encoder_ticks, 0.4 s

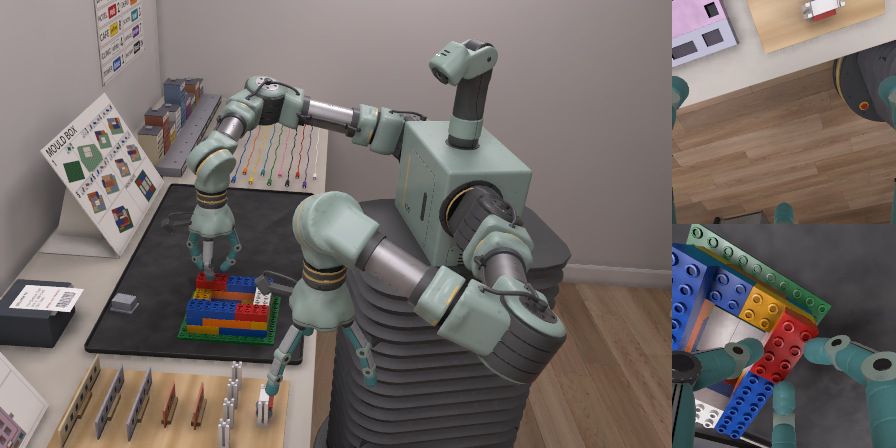R joints 103 15 -105 87 -104 91 -36, 525 -25 94, 1 5 -100, -21 -98 -5, 35, tips 0 -26 146, 22 13 146, -22 13 146. L joints 112 74 -89 110 -129 138 -104, 387 420 206, 0 0 -100, 0 -100 0, 142, tips 0 82 147, 71 -41 147, -71 -41 147. Torso joints 257. Base. Camera 556 1134 843, -21 -85 -48, -98 20 8
3220,2222,856,3041,869,3087,1640,35,0,-26,146,22,13,146,-22,13,146,3323,2889,1032,3304,579,3623,863,142,0,82,147,71,-41,147,-71,-41,147,257,0,0,2048

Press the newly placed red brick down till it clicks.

3202,2210,864,3029,866,3069,1651,28,0,-22,146,18,11,145,-18,10,146,3323,2889,1032,3304,579,3623,863,142,0,82,147,71,-41,147,-71,-41,147,257,0,0,2048
